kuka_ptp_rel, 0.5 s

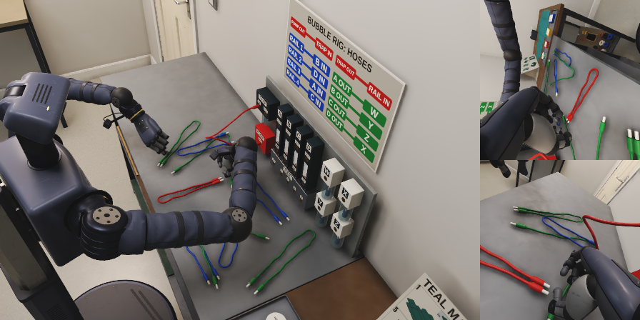R joints 71 28 -77 75 99 -61 -31, 576 -41 40, -15 4 -99, 30 95 0, 12, tips 18 28 106, 17 66 108, 7 44 74, -10 40 66, -21 39 59. L joints 69 64 -72 128 95 -47 -66, 438 112 135, 53 -22 -82, 38 93 0, 16, tips 15 -25 124, 15 -69 125, 6 -43 74, -10 -40 66, -21 -39 60. Torso joints 672. Base. Camera -78 -871 1157, 47 53 -71, 75 -66 0

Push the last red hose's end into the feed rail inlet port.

R: PTP_REL {A1 2.40, A2 -3.56, A3 -5.93, A4 -0.31, A5 -3.79, A6 -2.02, A7 6.78}
R: GRIP(1.0)
R: SET_thumb({thumb_x 1.0, thumb_y 9.2, thumb_z -2.8})
R: SET_index({index_x 1.8, index_y -8.6, index_z -3.3})
R: SET_middle({middle_x 0.0, middle_y 0.0, middle_z -2.7})
R: SET_ring({ring_x 0.1, ring_y -0.1, ring_z -2.0})
R: SET_little({little_x 0.5, little_y 0.0, little_z -1.4})
L: PTP_REL {A1 -0.13, A2 0.01, A3 -0.08, A4 -0.02, A5 -0.10, A6 0.13, A7 -0.09}
L: GRIP(16.6)
SET_torso({t1 1.1})
